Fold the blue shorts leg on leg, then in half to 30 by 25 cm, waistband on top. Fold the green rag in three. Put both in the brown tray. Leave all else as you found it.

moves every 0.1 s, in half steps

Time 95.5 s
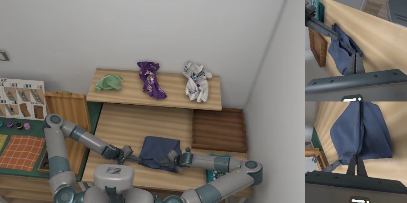C550 R510895458446577534556563446006e618813400 L476895463560577522434563459003e363804467

R505516489523480492500 L493516491524520502500
R503514492519482492500 L493514493522518502500
R503510494515486493500 L493512495516514502500
R504508496512490495500 L493508495512510503500
L494504497
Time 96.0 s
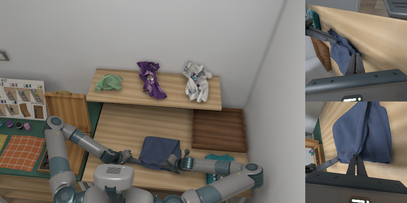C550 R510898456444574537564567463006e619815397 L475898461562574525429567477003e362808467

hold
R502500498 L494500499
hold
hold
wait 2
R502496498500502498508 L496498498500500502511
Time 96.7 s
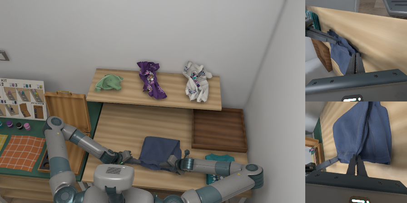C550 R510898456444574538565567464006e619816397 L475898461562574525429567479003e362809467

R500496498500502498519 L496496498500500502522
Le504488502
R498494498502500498500
hold
R500496498 L498496498
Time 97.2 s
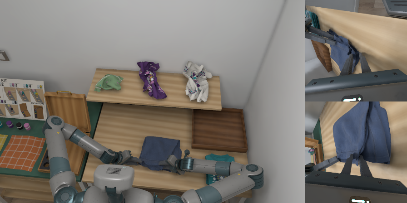C550 R511898456445574538565567464025e619816397 L475898461562575525428566479025e362808468

R510494495494500499500 L488496497498498500500
R523492492488500499503 L476496496492498499500
R541482488478502498500 L459492494486496499500
R551474485472504497500 L447486495480494500504
R547462488471504493500e506448483 L443476497478488500500
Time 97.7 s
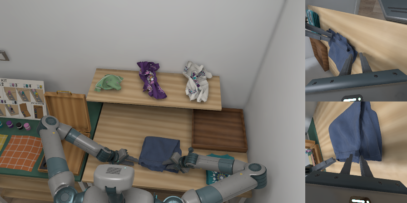C550 R518895455447579529565561455028e620809394 L468896461561576520429564471029e357804465

R537458490477502488504e501466492 L446470501476480500504
R528454497482502484500 L452466505474474502500
R524456504486502481500 L455462508472470505500
R521452514490502479500 L459456512473468507500e478440476
R520452520490502479505 L461452514474468506505e475446474
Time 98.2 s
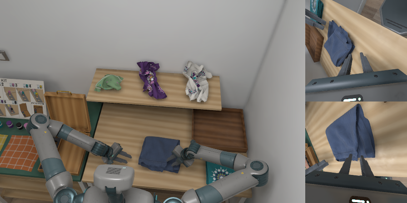C550 R524886455457588520571547448037e620801394 L458889463556581517436555446037e349791459

R519450528490502479500 L465448515474468506500e475452474
R517450533490502481500 L470446519474470504500e479452474
R515452535492502483500 L478446518476472504500e482462478
R511456531493502485503 L484450518478476504503e486478483
R508464525495502486500 L489460513484480503500
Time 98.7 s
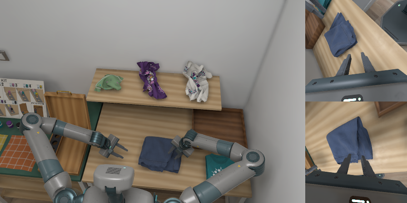C550 R528876462469594515576534444040e615791402 L453878467549586513448542426040e344783454

R504474520497502490500 L495468509488486503500
R501484510 L498482504
hold
hold
L498498498
L498498498
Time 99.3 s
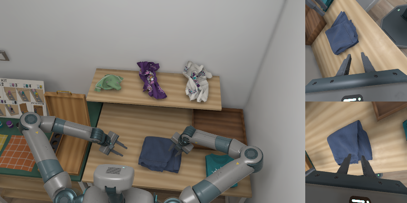C550 R528873464472595514576531443040e613788405 L453875468548587512451538422040e344780453

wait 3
L500500498
hold
L500502498
hold
hold
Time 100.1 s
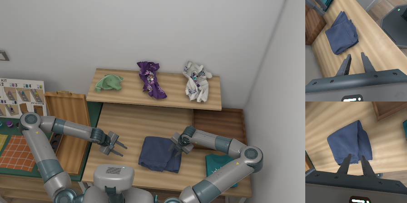C550 R528873464472595514576531443040e613788405 L453876468548587512451538422040e344781453

hold
B500501500
B498508500
L498498498 B496522499
B493538499
R488494497500500498500 B491550499
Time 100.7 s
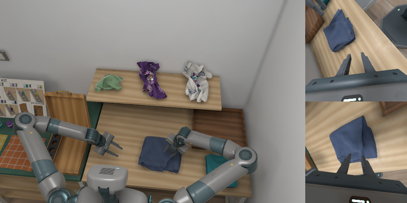C550 R518874463472595514576531443040e604788404 L442876467547587512450538422040e335781452

B490555499
L498498498 B491554498
B492547498
B493536499
B496522500
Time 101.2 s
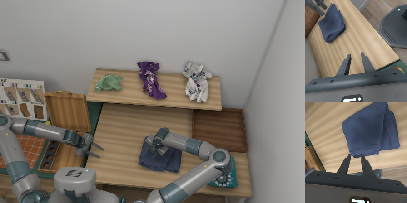C550 R492873461473595514576530442040e577788401 L416876465548587512450538422040e309781451

hold
hold
hold
hold
hold
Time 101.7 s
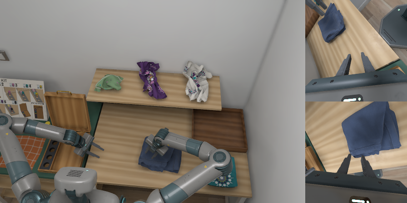C550 R492874461472595514576531442040e576788401 L417876465548587512450538422040e307781451

hold
hold
hold
hold
R496480500500506502500
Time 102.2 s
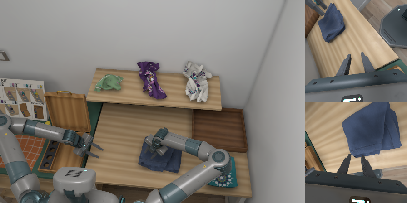C550 R492873461472595514576531442040e575788401 L416876465548587512450538422040e307781451

R490456503500512504503
R483426510501520508500
R479404514501526510500e493462491
R476392521501532512500e491454491
R472386525501534512503e487448493
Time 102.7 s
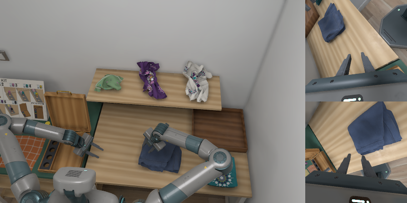C550 R488857464469593520563535430046e575782399 L416875465548587512450538422040e307781451

R471386527499536514500
R471388531499536514500
R471390535499538514500
R470396539501538514504e475450509
R468402541501538514500e471448511
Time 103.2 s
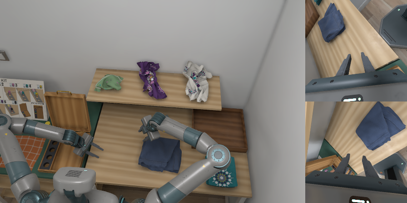C550 R482834472467590528537540416050e571772399 L416876465548587512450538422040e307781451

R466406544502538516500e467450513
R467412548500538518500e467456515
R465416550500538518500
R465416556498538520500
R464418560498536520500
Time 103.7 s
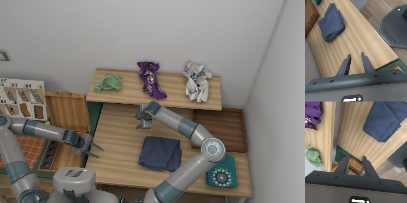C550 R475816483465586537507542410050e564762402 L416876465548587512450538422040e307781451

R463418568500536520500
R461422570500536520500e449458531
R462428576500536520500
R464432578500538520500
R464440582500538520500
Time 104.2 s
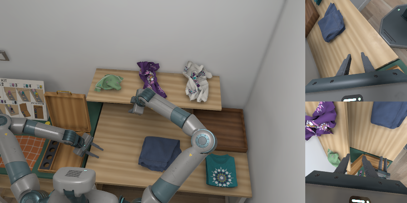C550 R467800499464581546477540411050e554754408 L416876465548587512450538422040e307781451

R466448584500536518500
R469460588500536518500
R469468590500536520500e436480545
R471480593498536520500
R471490595498536520500
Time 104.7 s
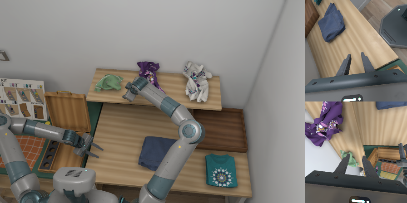C550 R461793518466577553449533420050e541749417 L416876465548587512450538422040e307781451

R474498601496536522500
R475504607494536523500
R479508611494534523500
R479512613494532521500
R481516610496532519500
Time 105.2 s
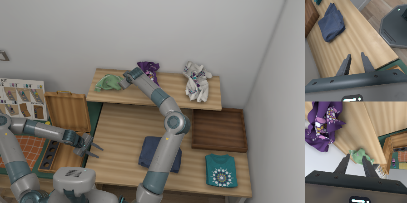C550 R456795542467575558427519434050e526752430 L416876465548587512450538422040e307781451

R483520608496530519500
R486522598498528516500
R491522585497522514500
R494518563499518510500
R496514545499512508500
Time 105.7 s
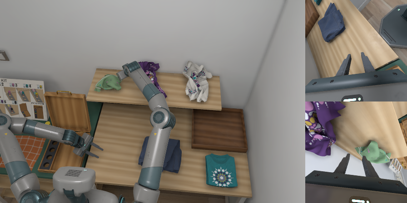C550 R453800561470574560415508448050e511761443 L416876465548587512450538422040e307781451

hold
R501502508
hold
hold
R502498498
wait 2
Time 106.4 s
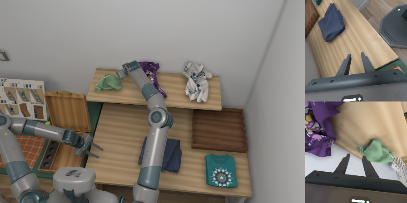C550 R452800563470573561414507449050e508763445 L416876465548587512450538422040e307781451

R502500502
R501502508498500502496
R502508518496502504500
R501512526495502507500
R499518528493500509500
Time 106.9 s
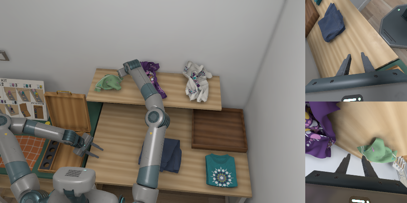C550 R453802567468574559414504450046e505766447 L416876465548587512450538422040e307781451

R497520528493500509494
R496524524493500509500
R496528521493502509500
R493532513493502509500
R493534507495502507500
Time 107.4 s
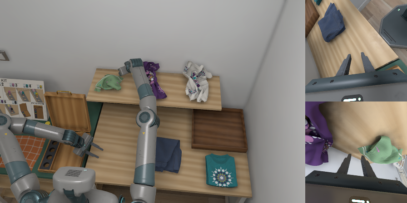C550 R451808573464575555413495450040e493775453 L416876465548587512450538422040e307781451

R492536501496500504500
R492536497498500502497
R493532495500500502497
R493526491
R495520490
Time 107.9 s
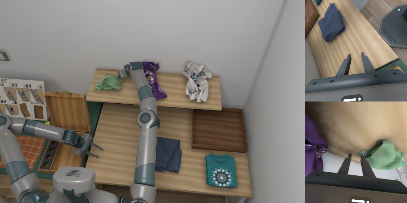C550 R449815573462575554414493450037e494779454 L416876465548587512450538422040e307781451

R493514489
hold
hold
hold
hold
R499504492498500500495
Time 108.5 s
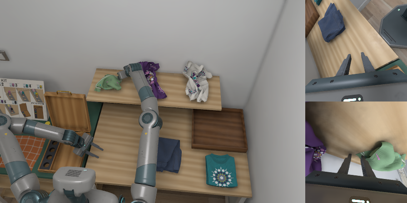C550 R449816573463575555413493450037e496779454 L416876465548587512450538422040e307781451

R497502492498500500489
R495502490
R493502491498498500493
R493502491
R493500493500500500494
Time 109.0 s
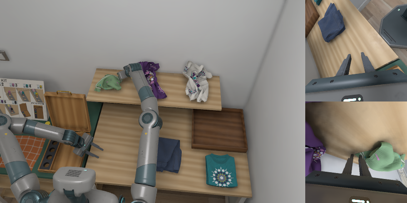C550 R448816572463575554414493450021e496779454 L416876465548587512450538422040e307781451

R495500492
R497500492500500500494
hold
R499500494500500500497
R497500494
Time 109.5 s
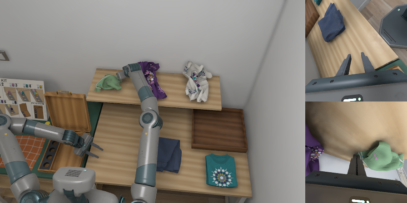C550 R447816572462575555414493450002e497778453 L416876465548587512450538422040e307781451

R497500494500500500505
hold
R499500494500500500497
hold
hold
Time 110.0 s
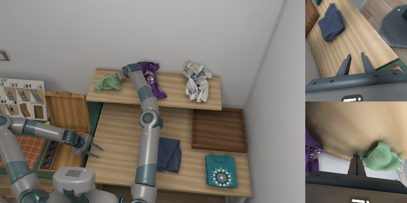C550 R447816571462575555413493450001e497778453 L416876465548587512450538422040e307781451

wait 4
R503494494
R507488493
R511478491
R515468490
R517466488
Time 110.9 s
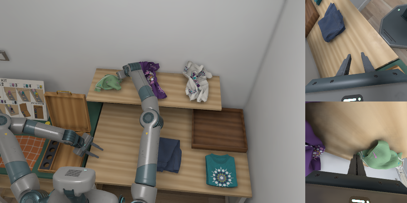C550 R448813571462575555414493450001e498777453 L416876465548587512450538422040e307781451

R517470488
R513476491
R509482493
hold
hold
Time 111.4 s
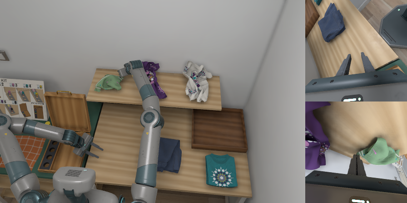C550 R450809570462575555414493450001e498775452 L416876465548587512450538422040e307781451

hold
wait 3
R505498493
hold
R505498493
hold
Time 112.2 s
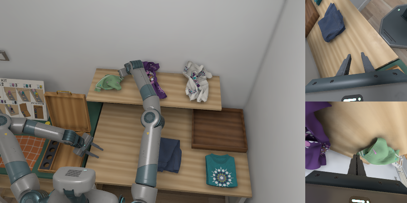C550 R451809570462575555414493450001e499774452 L416876465548587512450538422040e307781451

hold
R503486492502498498500
R503470486504498496500
R506450479506496495500e501470488
R505436471507494493500
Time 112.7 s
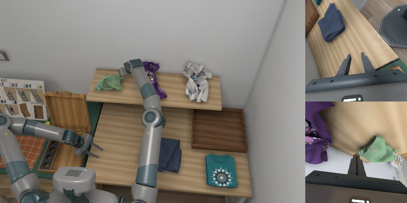C550 R451804568463575555414496449001e500772450 L416876465548587512450538422040e307781451

R507426467509494493500
R507424465511494491500
R508426463511494491500
R508426459509492491500
R507428455507490493500
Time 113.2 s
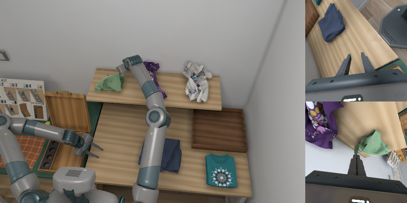C550 R452788561465573559417505445001e505761444 L416876465548587512450538422040e307781451

R505430453507488493500
R503432451505488493500
R503432449503488492500
R501434448503486492500
R501434448503486494500
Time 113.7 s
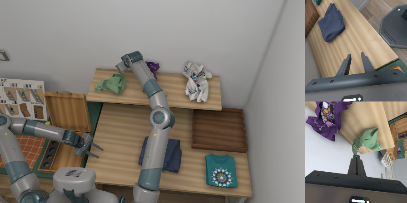C550 R453774551464573559423512438001e510752438 L416876465548587512450538422040e307781451

R503436445501486494500
R502438441501486494500
R502442438501486492500
R501446436503486492500
R501452432503486492500
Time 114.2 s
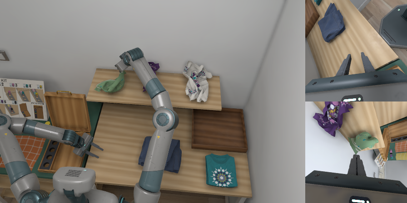C550 R453762539462573556430517431001e513746431 L416876465548587512450538422040e307781451

R503460427503484492500
R504472421501484492500e536476462
R506484417499484492500
R507492415497484492500
R509498415495484492500
